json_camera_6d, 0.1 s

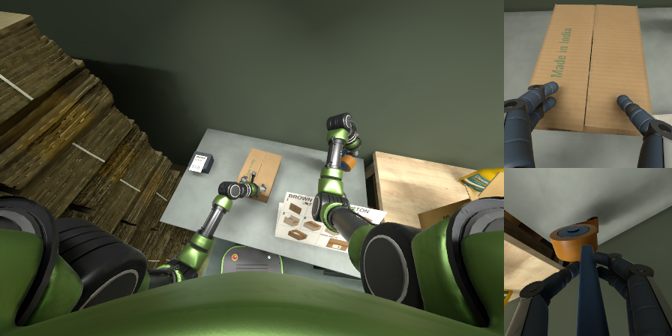R 471 -86 854, 32 22 92, -69 -62 38, 16, tips 0 -16 144, 12 16 146, -12 17 147. L 12 79 901, 16 -16 97, 94 33 -10, 84, tips 0 50 145, 12 -49 147, -12 -53 146. Base. Head 0 60. Camera 963, 0 -50 -87
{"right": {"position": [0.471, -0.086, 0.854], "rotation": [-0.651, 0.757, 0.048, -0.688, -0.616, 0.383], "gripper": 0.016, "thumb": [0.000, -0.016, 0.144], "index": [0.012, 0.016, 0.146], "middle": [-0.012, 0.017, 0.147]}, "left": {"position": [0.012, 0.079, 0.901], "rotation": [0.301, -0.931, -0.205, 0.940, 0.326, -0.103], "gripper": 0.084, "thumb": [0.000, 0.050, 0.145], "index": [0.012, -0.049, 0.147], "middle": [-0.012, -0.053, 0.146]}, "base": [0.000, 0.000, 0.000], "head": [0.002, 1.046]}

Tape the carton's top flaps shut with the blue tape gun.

{"right": {"position": [0.478, -0.115, 0.803], "rotation": [-0.354, 0.879, -0.319, -0.876, -0.192, 0.443], "gripper": 0.001, "thumb": [0.000, 0.005, 0.134], "index": [0.012, -0.003, 0.138], "middle": [-0.012, -0.001, 0.139]}, "left": {"position": [0.010, 0.083, 0.908], "rotation": [0.304, -0.932, -0.195, 0.940, 0.327, -0.094], "gripper": 0.083, "thumb": [0.000, 0.051, 0.146], "index": [0.012, -0.049, 0.147], "middle": [-0.012, -0.049, 0.147]}, "base": [0.000, 0.000, 0.000], "head": [0.002, 1.045]}
